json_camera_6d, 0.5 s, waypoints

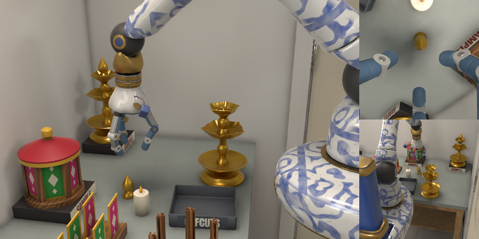R -119 59 987, -3 93 38, -100 -4 2, 55, tips 0 -36 147, 31 18 147, -31 18 147. Base. Camera 555, -2 -93 -36
{"arm": {"position": [-0.119, 0.059, 0.987], "rotation": [-0.034, 0.374, -0.927, -0.999, -0.037, 0.021], "gripper": 0.055, "thumb": [0.000, -0.036, 0.147], "index": [0.031, 0.018, 0.147], "middle": [-0.031, 0.018, 0.147]}, "base": [0.000, 0.000, 0.000]}

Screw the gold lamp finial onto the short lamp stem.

{"arm": {"position": [-0.125, 0.112, 1.005], "rotation": [0.038, 0.361, -0.932, -0.999, 0.027, -0.031], "gripper": 0.055, "thumb": [0.000, -0.036, 0.147], "index": [0.030, 0.017, 0.147], "middle": [-0.031, 0.017, 0.147]}, "base": [0.000, 0.000, 0.000]}
